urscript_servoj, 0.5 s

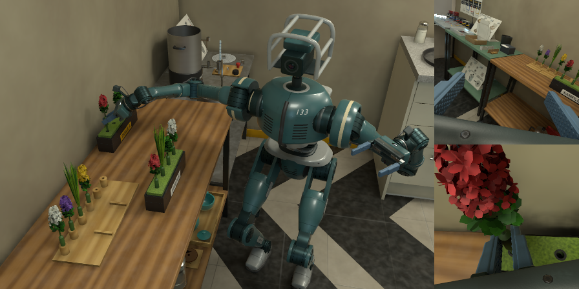R joints 121 119 -105 105 -141 66 49, 306 -744 140, 43 -70 -57, -85 -52 1, 14. L joints -35 43 81 140 -59 62 -18, 298 339 285, 82 -56 -12, -56 -83 4, 110. Torso joints 262. Base. Camera 1485 428 1080, -73 -39 -56, -47 88 0
servoj([2.1053, 2.0723, -1.8399, 1.8249, -2.4608, 1.1443, 0.8471]) # right
rq_move(223) # right
servoj([-0.6071, 0.7556, 1.4204, 2.4450, -1.0277, 1.0737, -0.3205]) # left
rq_move(0) # left
set_torso([0.262])
set_base([0.000, 0.000, 0.0000])

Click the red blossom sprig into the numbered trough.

servoj([2.0967, 2.0808, -1.8744, 1.8240, -2.4818, 1.1099, 0.8756]) # right
rq_move(255) # right
set_base([0.000, 0.000, -0.0002])
